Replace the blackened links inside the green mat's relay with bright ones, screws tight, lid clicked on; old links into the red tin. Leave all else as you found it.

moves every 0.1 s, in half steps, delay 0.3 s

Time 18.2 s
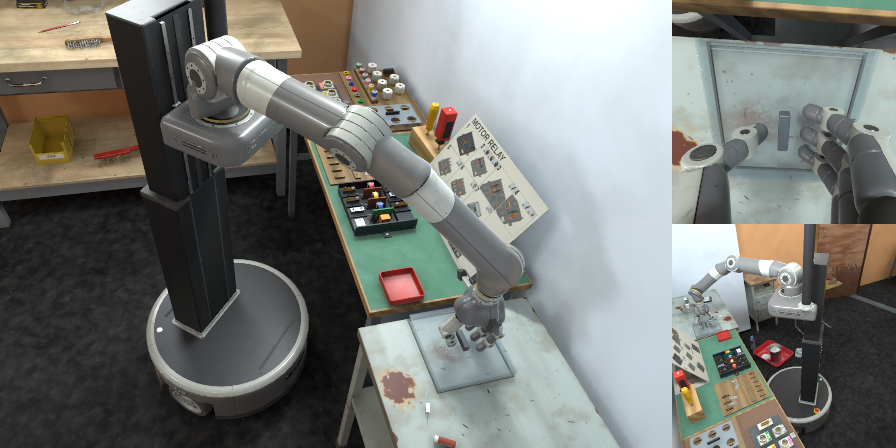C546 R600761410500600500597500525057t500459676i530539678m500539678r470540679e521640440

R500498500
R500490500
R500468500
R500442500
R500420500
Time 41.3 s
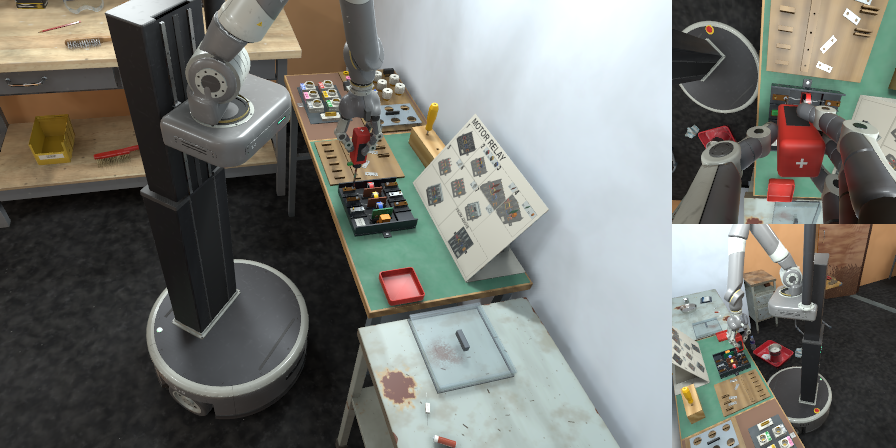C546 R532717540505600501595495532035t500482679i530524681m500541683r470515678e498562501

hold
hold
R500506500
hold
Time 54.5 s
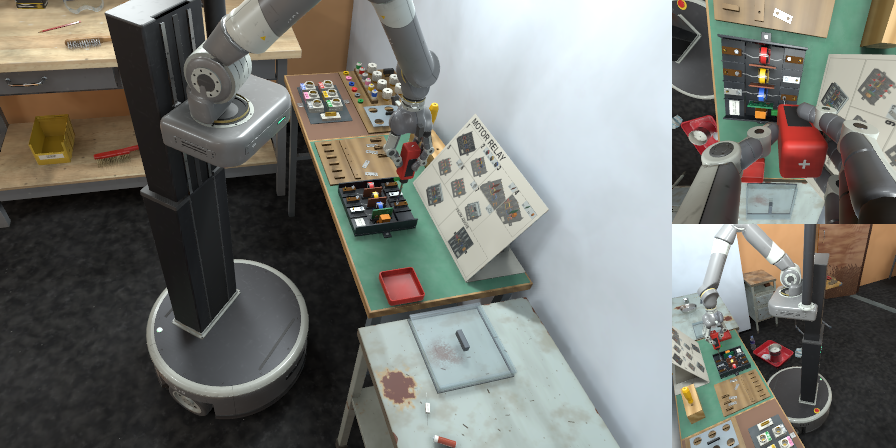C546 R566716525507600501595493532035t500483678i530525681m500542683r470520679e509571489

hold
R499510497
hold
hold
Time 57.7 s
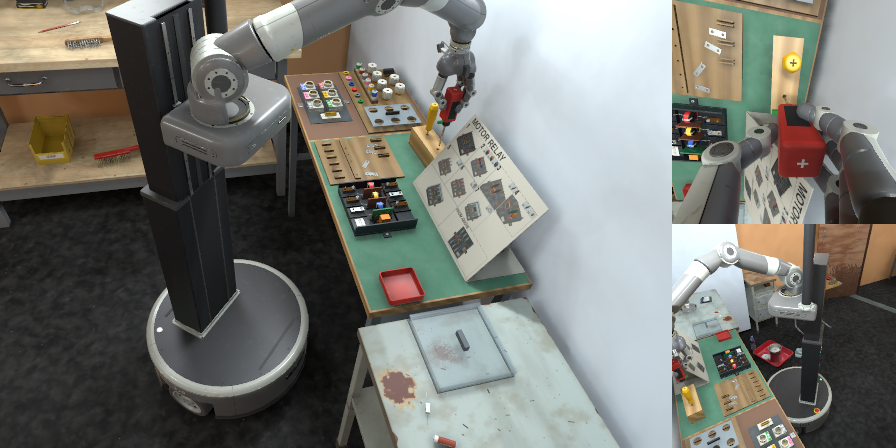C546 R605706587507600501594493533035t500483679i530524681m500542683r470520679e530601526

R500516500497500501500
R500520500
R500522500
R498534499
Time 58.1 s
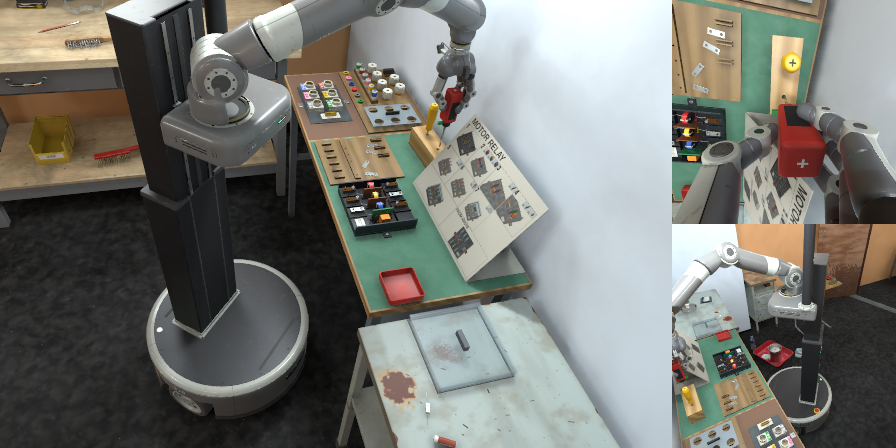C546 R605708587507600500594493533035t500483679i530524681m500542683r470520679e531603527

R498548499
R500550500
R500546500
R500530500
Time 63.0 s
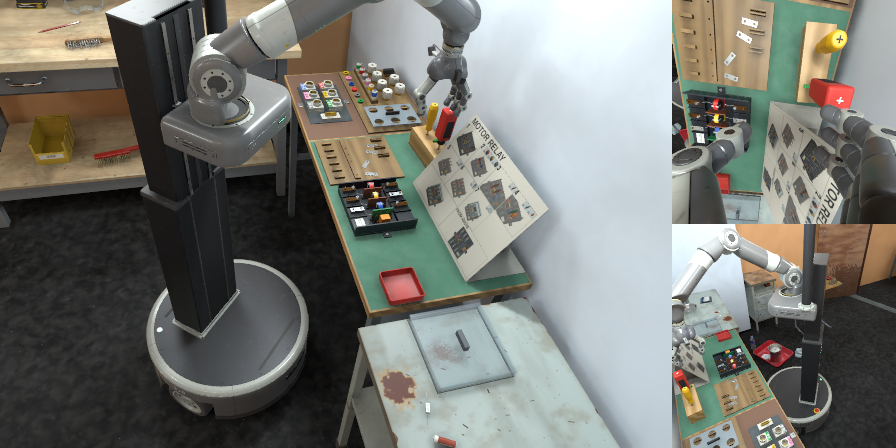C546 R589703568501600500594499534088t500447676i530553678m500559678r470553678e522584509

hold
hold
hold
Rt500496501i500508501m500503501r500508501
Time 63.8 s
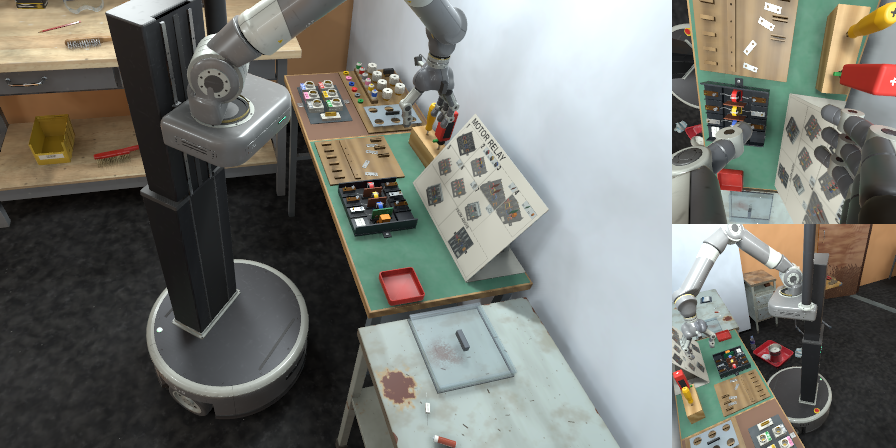C546 R582705560500600500594500533104t500439678i530570679m500567680r470570679e520581506

Ri500525485r500522487
Rt500492498i500511491r500513490
hold
R499502497500502500500t500500499m500497500r500506495
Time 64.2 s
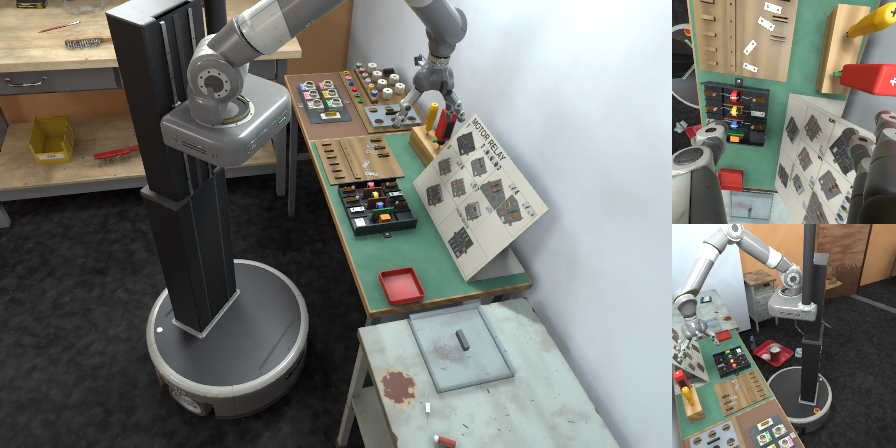C546 R582705560500600500594500533152t500412677i530621661m500590678r470616664e520581506

R495516484500520500500t500510500m500489500
R488534467500542500500t500512500m500488500
R484548458500558500500t500511500m500489500
R481556450500568500500t500508499m500489499
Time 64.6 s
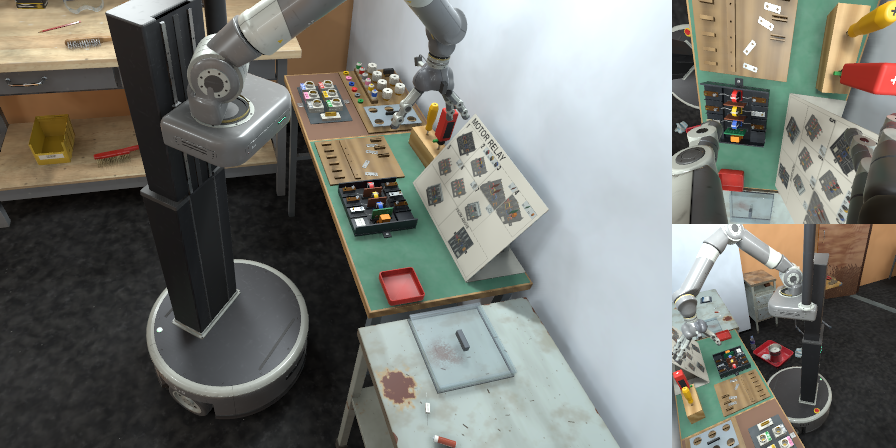C546 R581708558500600500597500523146t500414677i530622659m500584679r470624657e520581506

R480560447500572500500t500507500m500489500
R480560447501572498500t500506500m500489500
R479560449501572498500t500506500m500488500e508508497
R480558447500572500500t500507499m500488500
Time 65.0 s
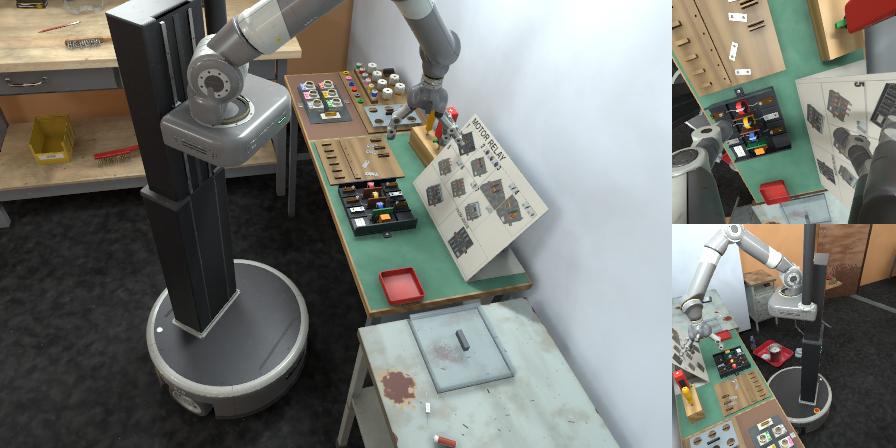C546 R577719548500600499597500477124t500424676i530622659m500571678r470625657e520581506

R481558445500572500500t500508499m500488500
R480560447501572498500t500508499m500488500
R479560449501572498500t500508500m500488499
R481558450500568500500t500509500m500488493
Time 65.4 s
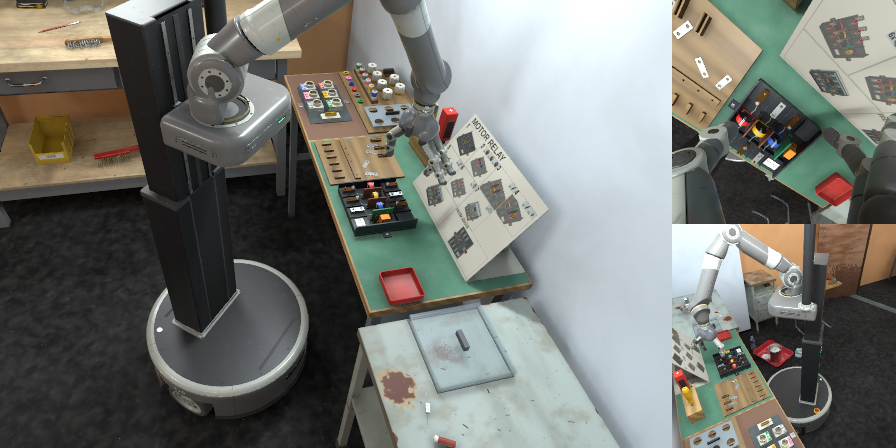C546 R573734535500600500564500423100t500432676i530622659m500556678r470625657e522584506

R487552464500548500500t500510500m500488488
R494544486500522500500t500510500m500487484
R497526496t500510500m500489488
Rt500509498m500490493
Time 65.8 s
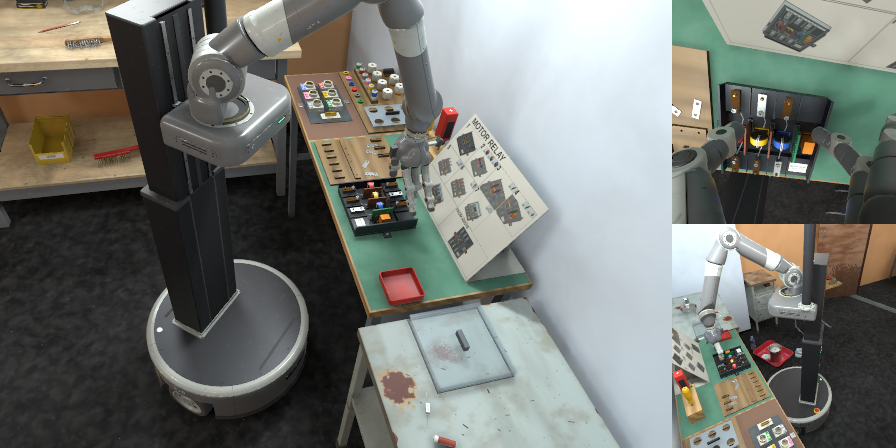C546 R569746526499600500526501403074t500442676i530622659m500540669r470625657e526589508

Rt500512491m500491498
Rt500512487m500488500
Rt500512484m500488500
Rt500511489m500495500
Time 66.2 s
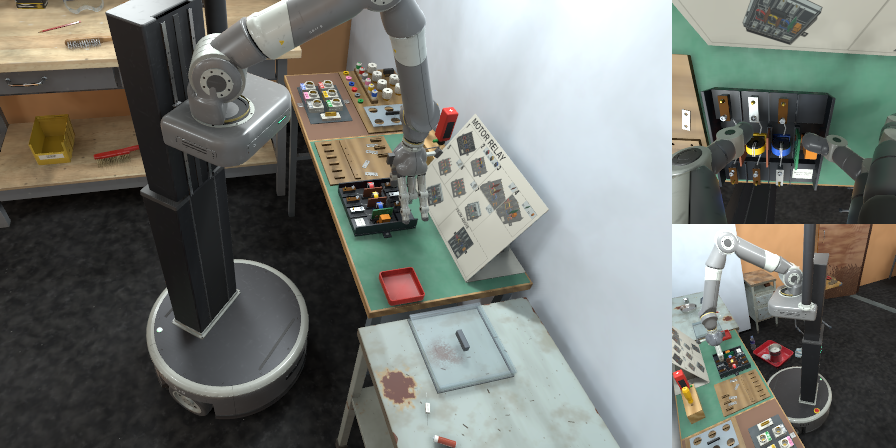C546 R569749526500600500525500403053t500452674i530622659m500529660r470625657e528591509

R500500500t500509494m500496500
Rt500507498m500498500
Rt500506500
Rt500505501
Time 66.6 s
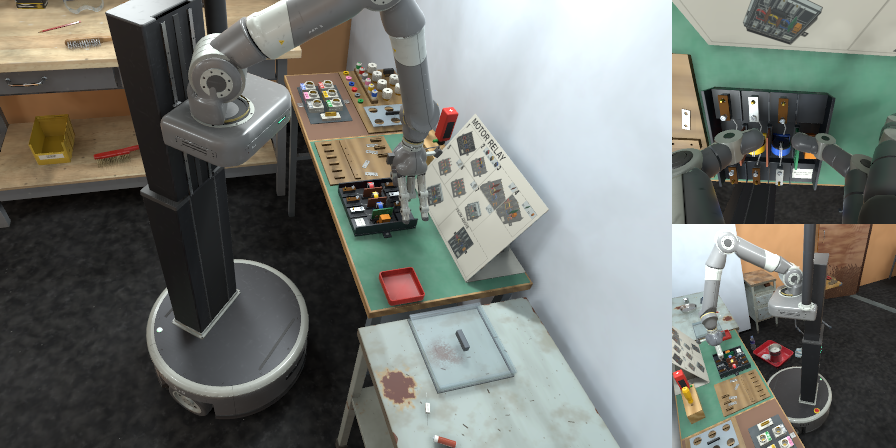C546 R569749526500600500525500403029t500467658i530622659m500519660r470625657e528591509

R500502500t500507501
R500510500t500506500
R499516502t500506500
R499514502t500505500
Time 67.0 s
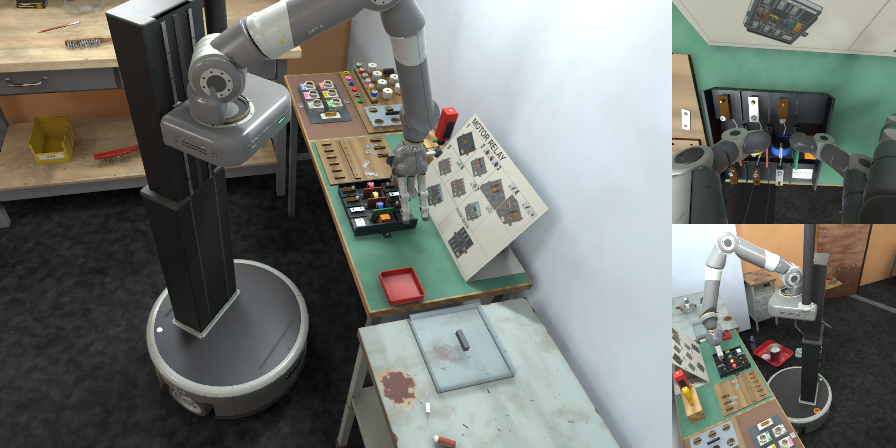C546 R569749526500600500525500403019t500474658i530622659m500517660r470625657e528591509

R500510500t500501499m500498499r500499501
R500508500t500502498i500499500m500494497r500496503
R500508500t500501499i500502498m500498499r500500501
R500508500t500504499i500500499m500496498r500497503
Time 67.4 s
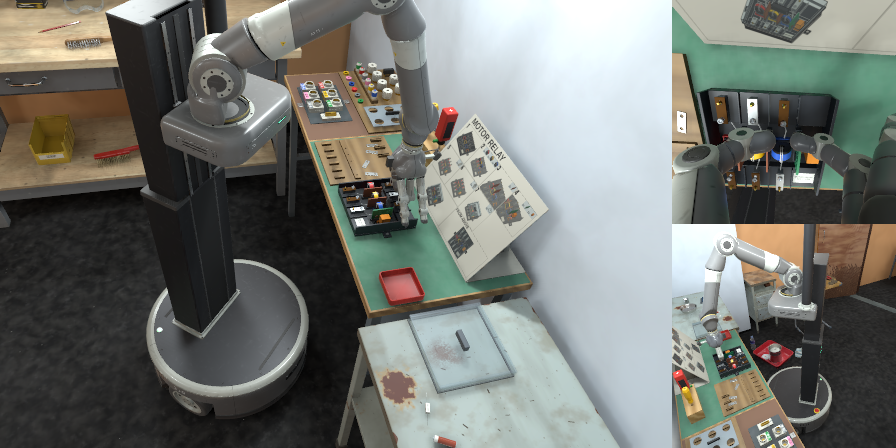C546 R569752526500600500525500403014t500479658i530622659m500516660r470624657e529594510

R500508500t500501501i500505496m500503502r500502499
R500508500r500501499
R500508500m500504502
R500508500i500505496
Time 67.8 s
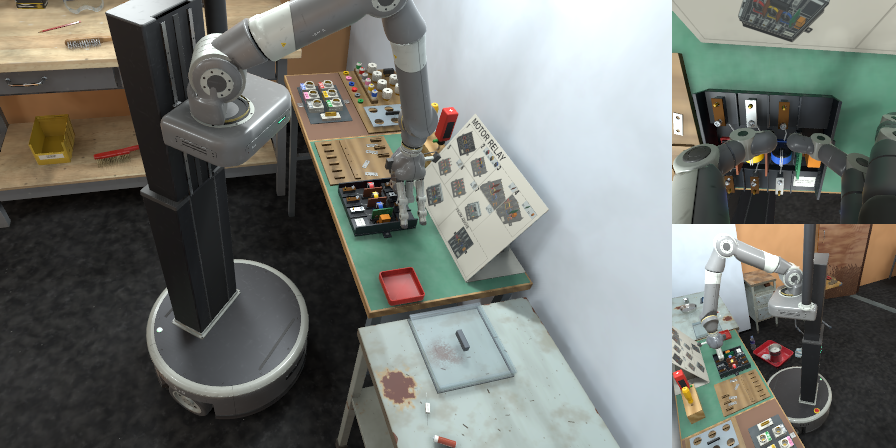C546 R569754526500600500525500403009t500481657i530619662m500513658r470623659e530595510

R500510500r500503497
R498510499i500502498
R498512499
R500516500
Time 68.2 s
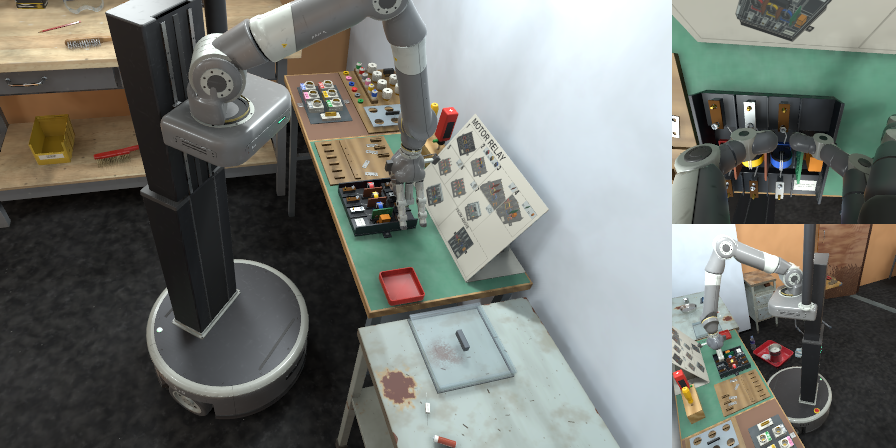C546 R569756526500600500525500403013t500481658i530624658m500517660r470621660e531597510

R501518498r500504496
hold
R500502500
Rr500503497
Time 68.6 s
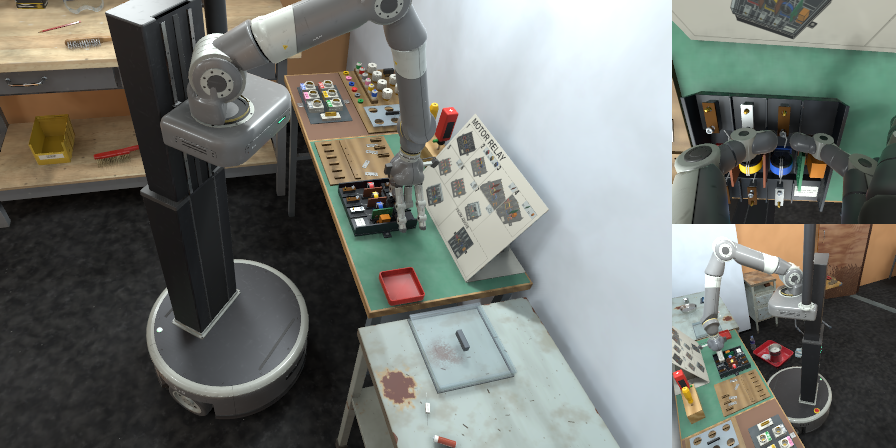C546 R569759526500600500525500403013t500480658i530625657m500517660r470622659e532600511

hold
Rt500505500m500495500
Rr500503497
Rt500505500m500495500
Rt500504500m500495500
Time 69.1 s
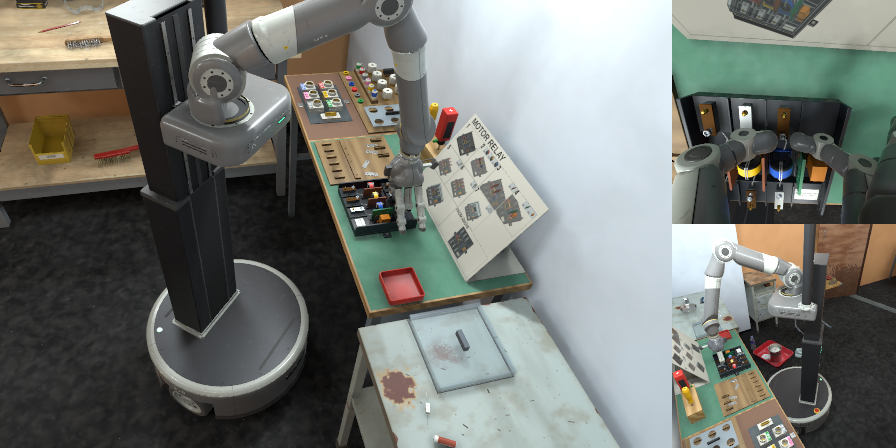C546 R569760526500600500525500403013t500480658i530625657m500517660r470621660e532600511

Rt500504500m500495500
Rt500504500m500495500
Rt500501499i500499501m500497498
Rt500504496i500495505m500492494r500501499
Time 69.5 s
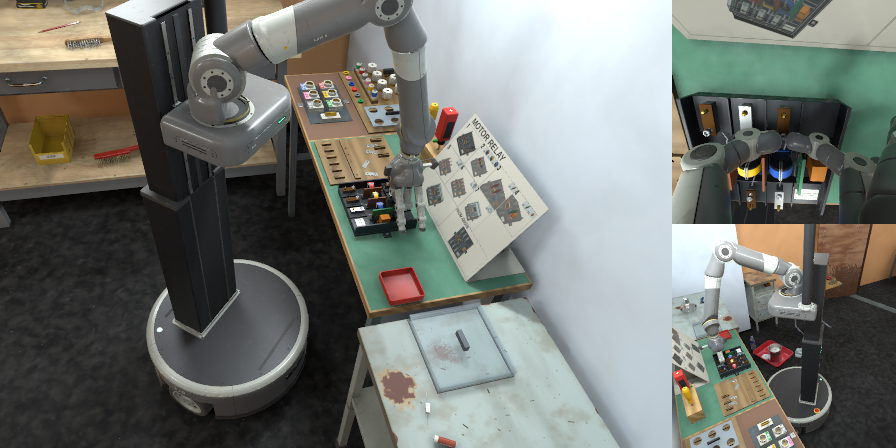C546 R569760526500600500525500403002t500486658i530625657m500511660r470621661e532600511

Rt500507494i500493506m500487491r500497503
R500498500i500493506r500493505
R500490500t500509495i500490507m500487493r500492506
R498470499i500493505r500492505
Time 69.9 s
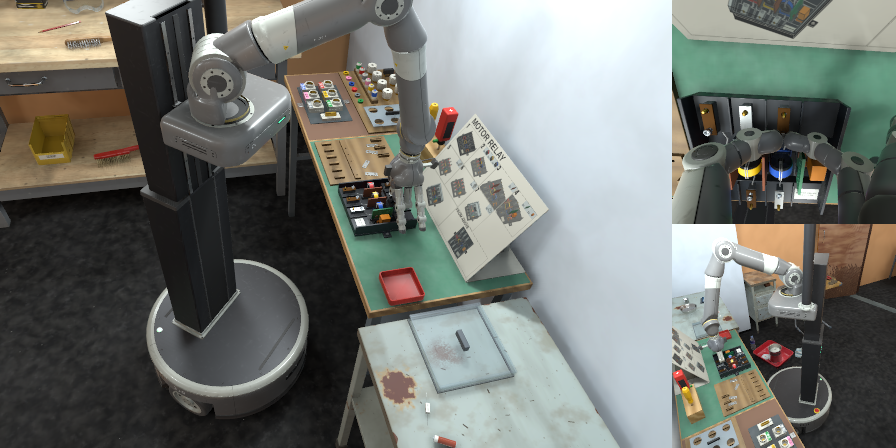C546 R569760526500600500525500403001t500486658i530621660m500510660r470619662e532600511

R497452505498500499500i500495504r500492505
R497438528r500492505e470454509
R496438556i500501499r500492505
R493462591497500501500r500492504
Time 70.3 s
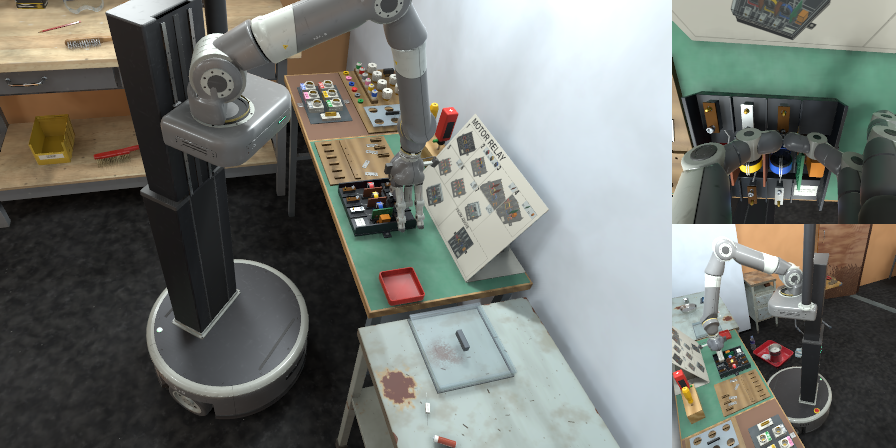C546 R569755526500600500525500403001t500486658i530608670m500510660r470610668e529595511

R490490619496500500500i500499501
R489502630496500500500i500496502r500496502
R490502628496500498500r500495502
R491500626496500498500
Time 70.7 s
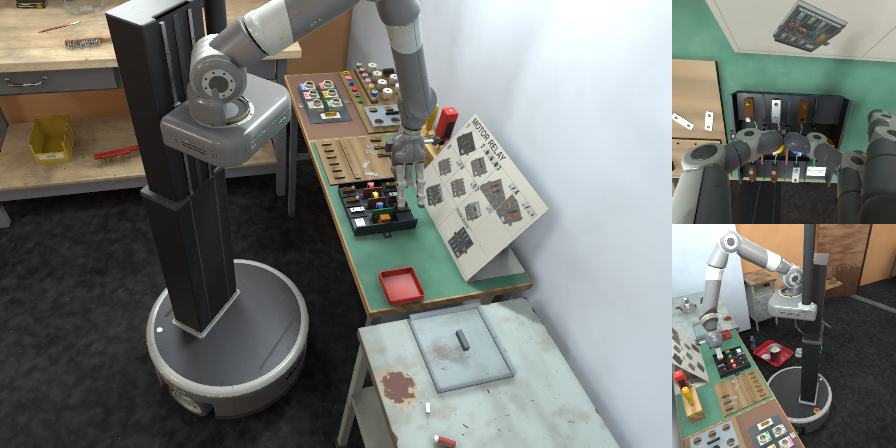C546 R567745545501600498525498403001t500486659i530608670m500510660r470600674e524590523

R489502625496500498500t500509494i500496502e481528576
R490508623496500498500
R491520613i500495502
R493546584498498499500
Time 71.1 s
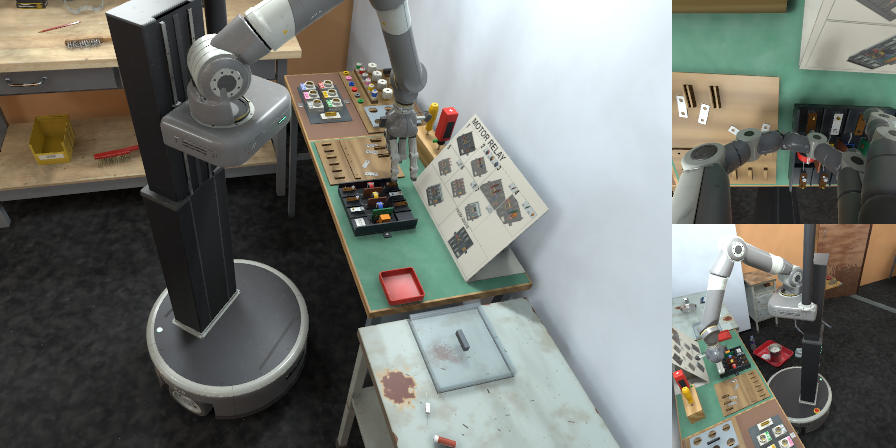C546 R566745574501600495525495403001t500486659i530603673m500510660r470595676e520595542

R497568550i500497501
R500564522501500498500i500496502
R500544504
R499520497
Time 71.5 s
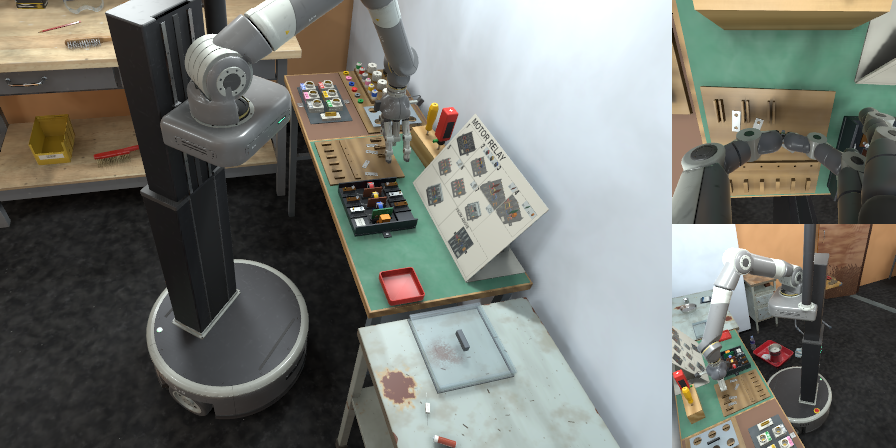C546 R564753592501600492525492404001t500486659i530598675m500510660r470595676e519608556

hold
hold
R498506499
R496512498
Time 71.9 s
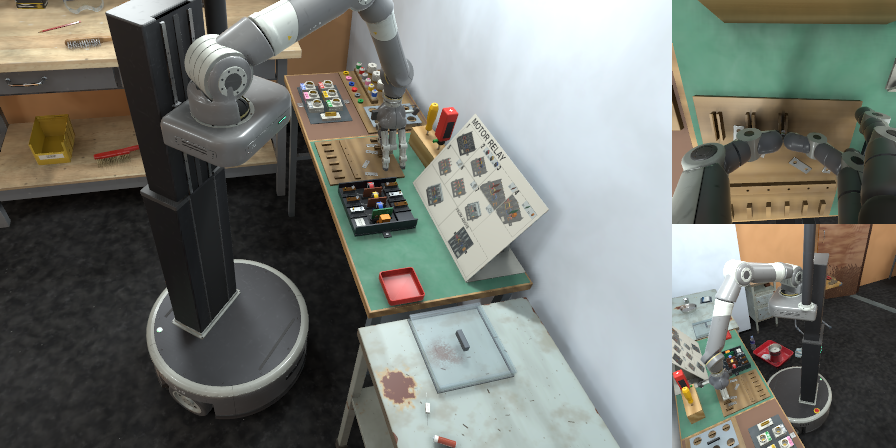C546 R564761594502600493525493403001t500486659i530595676m500510660r470595676e519613558

R498512499
R500510500
R500508500
R498508499
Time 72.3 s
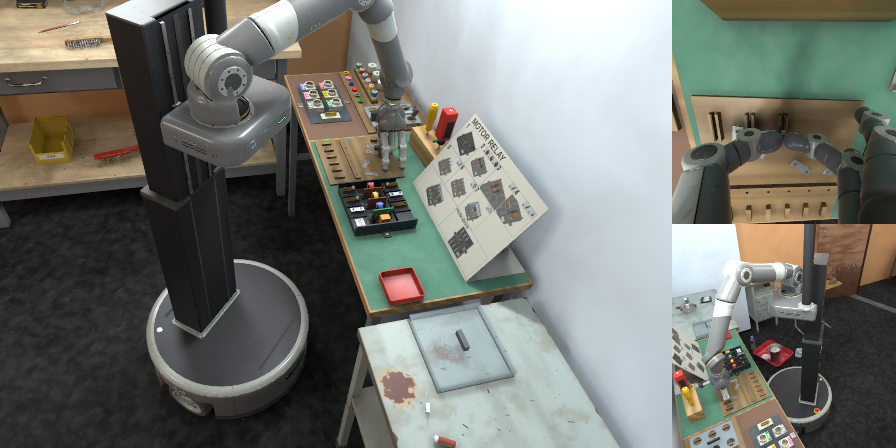C546 R564763594502600493525493403001t500486659i530595677m500510660r470595676e520614558

hold
R500502500
hold
hold
